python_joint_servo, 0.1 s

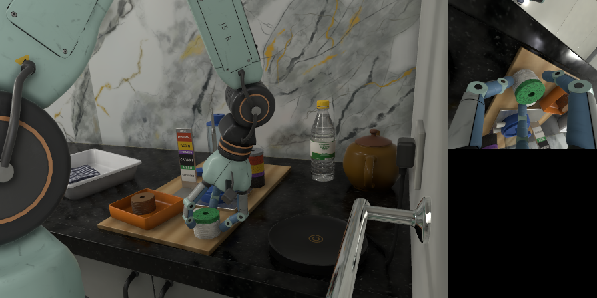R joints 31 27 125 45 36 -140, 351 -118 47, 12 34 -93, 33 87 36, 62, tips 0 -25 146, 40 23 146, -39 23 146. Torso joints 286. Base. Camera -265 -252 369, 95 16 -28, 14 -99 -7
arm.servo_j([0.535, 0.464, 2.182, 0.786, 0.621, -2.449])
arm.gripper.move(0.062)
arm.move_thumb(0.000, -0.025, 0.146)
arm.move_index(0.040, 0.023, 0.146)
arm.move_middle(-0.039, 0.023, 0.146)
torso.move(0.286)
base.move(0.000, 0.000, 0.000)

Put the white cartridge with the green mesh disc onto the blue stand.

arm.servo_j([0.535, 0.471, 2.182, 0.793, 0.616, -2.457])
arm.move_middle(-0.040, 0.023, 0.146)
